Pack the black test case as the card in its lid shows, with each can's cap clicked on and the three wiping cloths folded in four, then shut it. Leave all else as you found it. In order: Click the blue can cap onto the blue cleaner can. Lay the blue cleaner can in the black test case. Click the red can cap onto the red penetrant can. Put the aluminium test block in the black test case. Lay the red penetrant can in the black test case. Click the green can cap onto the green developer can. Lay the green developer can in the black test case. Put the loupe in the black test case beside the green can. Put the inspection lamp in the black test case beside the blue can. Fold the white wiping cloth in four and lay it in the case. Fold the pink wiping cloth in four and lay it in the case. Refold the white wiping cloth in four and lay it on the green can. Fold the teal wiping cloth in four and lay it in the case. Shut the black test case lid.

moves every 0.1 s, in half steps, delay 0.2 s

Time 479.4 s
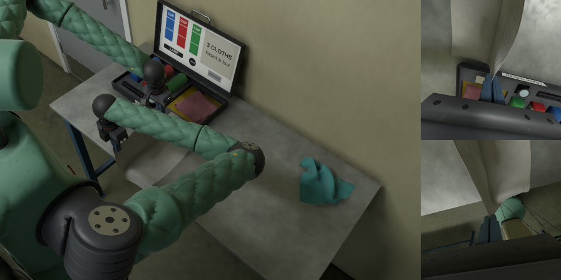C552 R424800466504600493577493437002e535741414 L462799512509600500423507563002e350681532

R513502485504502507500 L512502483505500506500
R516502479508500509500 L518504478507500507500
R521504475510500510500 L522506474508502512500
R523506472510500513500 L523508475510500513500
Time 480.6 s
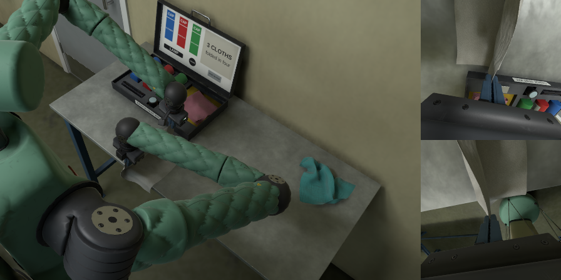C552 R436808455483598509576519438002e554748387 L474808501489598516424481562002e383683531

R518522478510500510500 L519520479510500510500
R519522479510500510500 L519520479508500512500
R519522479510500510500 L518522478508500512500
R518524481510500513500 L518524481511500512500
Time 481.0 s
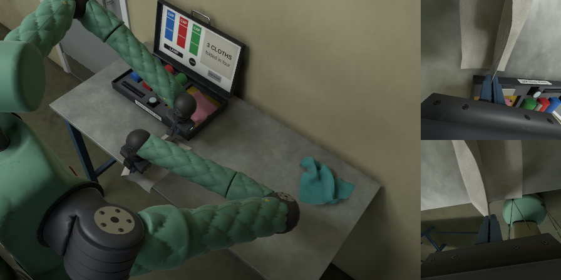C552 R440813451476596515574528439002e559752375 L478813497481596522426471561002e395686529

R518524481511500514500e522508436 L518524481512502513500
R516524482512502516500e520506437 L517524484512500516500
R517524484514502515500e519508435 L516524482512500516500
R515526483512500513500 L515524483512500513500e553546475
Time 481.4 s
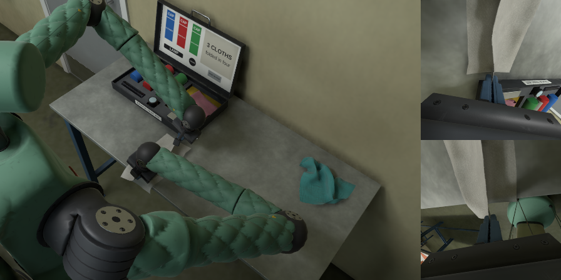C552 R444818447467592523571540442002e563754361 L482818493472591530429460558002e409691524

R512522486511500512500 L513522485511500512500e535560478
R510520488510500513500 L509520486510500510500e530554480
R506514492507500510500 L506514492508500509500
R504508493505500506500 L503508494505500506500
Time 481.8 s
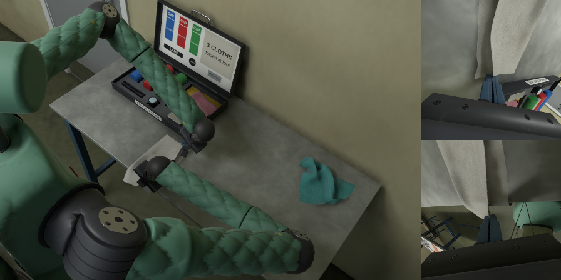C552 R447824444458586530566551445002e566757349 L485824490464586536433449554002e418699520

L501502499
R499500499 L499500499
hold
hold
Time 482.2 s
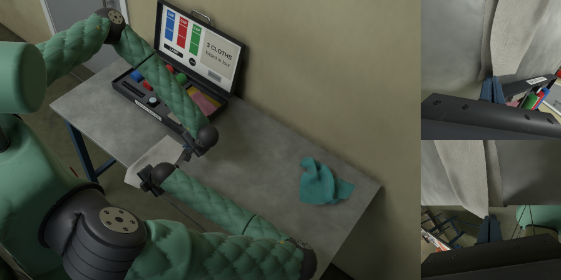C552 R448825443456584532565554447002e566757345 L486825490461584538435446553002e421701518

hold
hold
R497498500 L497496500
R496498501 L496496501
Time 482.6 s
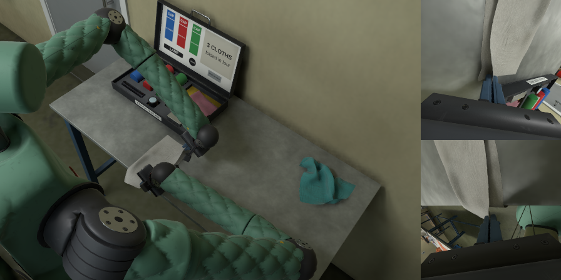C552 R448825443456584532565554446002e566757345 L486825490461584538435446553002e421701518

hold
L497498500
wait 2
R494500497 L496498498
R493500496 L494500497
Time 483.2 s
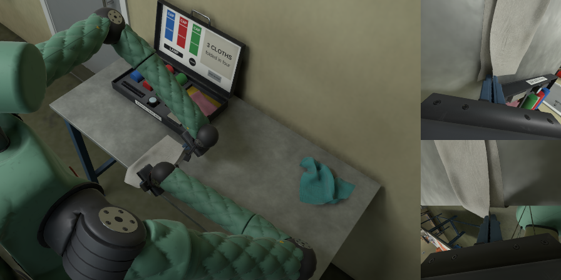C552 R448825444456584532565554446002e566757346 L486825490461584538435446553002e420701518

R492500494500498500500 L492500494
R492502494 L492500494
R492502497 L490500495
R492500497 L492500497
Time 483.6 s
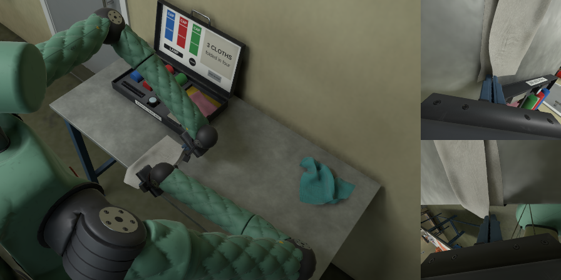C552 R447826443456584531565554447002e565758346 L485826489461584538435446553002e420701519

hold
hold
hold
hold
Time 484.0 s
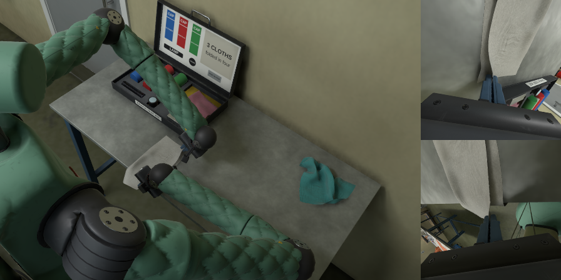C552 R446826443456584531565554447002e565758346 L484826489461584538435446553002e420702519

hold
R499498499500500500516 L499498499501500501516
hold
hold
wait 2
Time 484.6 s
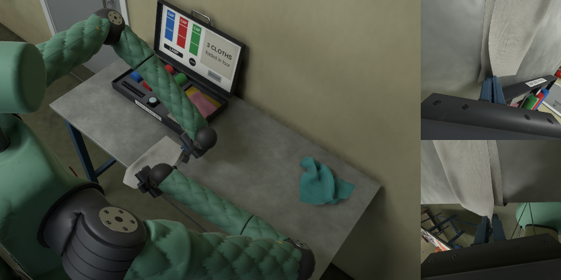C552 R446826442455584531565554447018e565758345 L484826489461583539435445553014e420702518

hold
hold
hold
R499496499 L499494499
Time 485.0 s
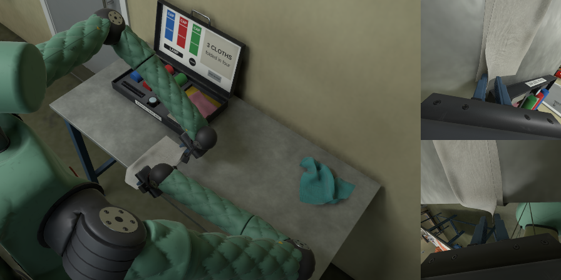C552 R446826442455584531565554447018e565758345 L484826489461583539435445553018e420702518

R502488496 L502488496
R507476490 L507476490
R515464486 L513464482
R522456482 L518454478
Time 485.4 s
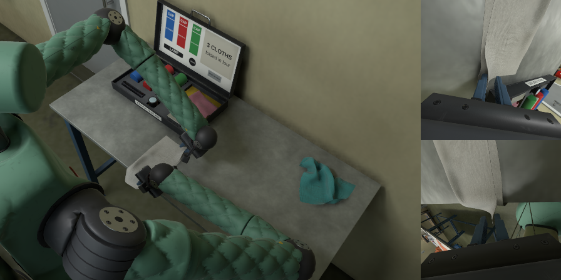C552 R447825442455584531565554447018e566757344 L485825488461583539435445553018e421701518

R523452481 L519450477
R517462484e521466491 L516460482
R507480493 L506480492
hold
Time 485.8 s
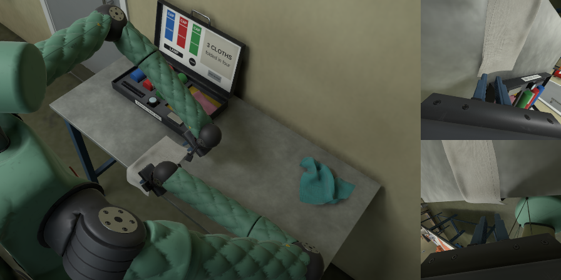C552 R452816438455584531565554447018e571751340 L489816484461583539435445553018e423696518

hold
hold
R496498498
hold
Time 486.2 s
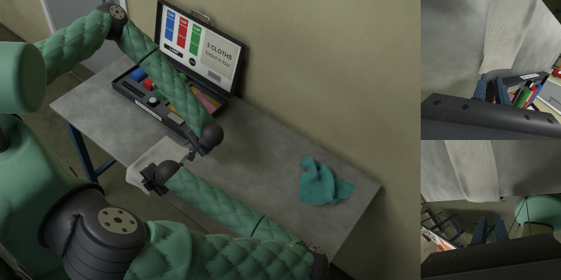C552 R453814438455584531565554447018e571750341 L489815484461583539435445553018e423696518

hold
R497498497
hold
hold
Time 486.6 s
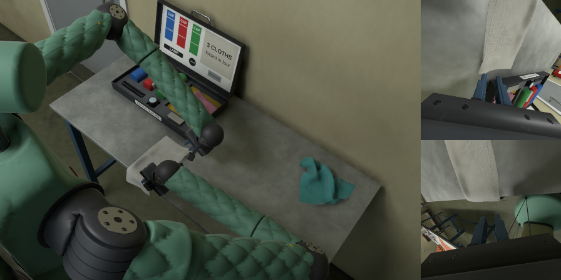C552 R453814438455584531565554447018e571750340 L489815483461583539435445553018e424696518

hold
hold
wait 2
R509490497499498496528 L496494498499500499540
R524482494499494493500 L492490500499500499540
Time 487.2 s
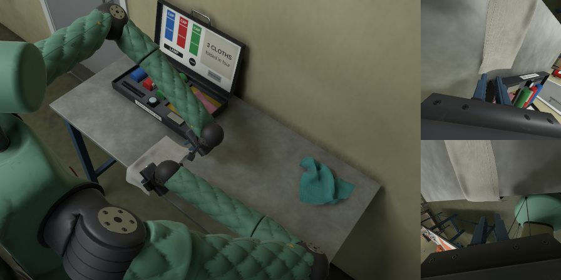C552 R453814438455584531565554447018e571750340 L489815483461583539435445553018e423696518

R543472490499490487500 L487484501497498497540
R558464486496488481500 L484480501499498496534
R573454484494486479500e540420501 L482476501499496496500
R584448481492486477500e541412494 L480476502496496496500
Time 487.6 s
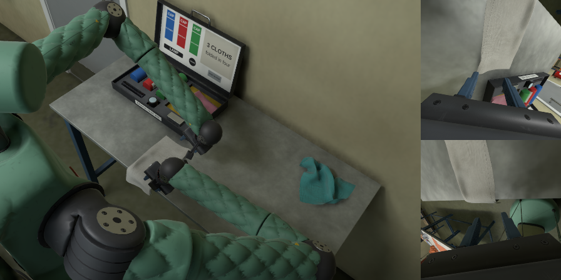C552 R461809436461588528573548451046e576742339 L488812484462585537434447553059e420694519

R588446480494484476500e539412488 L479474504496496496500
R588450480494484476500 L479474501497496494500
R592456484492486477500 L477474502499496496500
R597462486493488481500 L477474502497496497500e479488509
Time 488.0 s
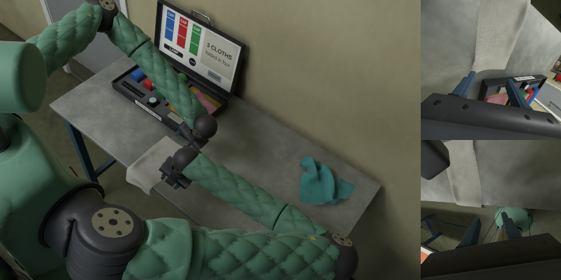C552 R480799432474594520584533457046e584725336 L484807484464587534430450552066e414691523

R597474489495492486500 L479474504497496497500e479484509
R601480490495494489500 L479474504497496494500
R601484493495496491500 L479474501497496494500
R602488495495498494500e510460458 L477474502496496496500
